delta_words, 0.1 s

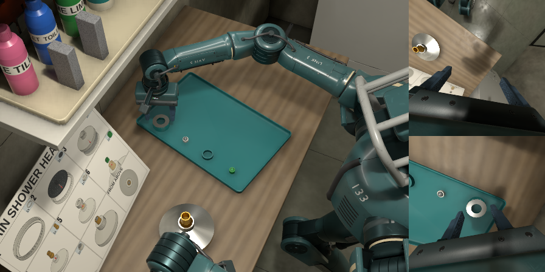R -139 1173 912, 0 100 0, -100 0 6, 60. L -58 960 313, 0 100 0, -10 0 -100, 110. Base. Camera 1221, -1 81 58, 100 1 0

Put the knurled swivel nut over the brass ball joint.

R right 1 down 10 near 2 B500500500
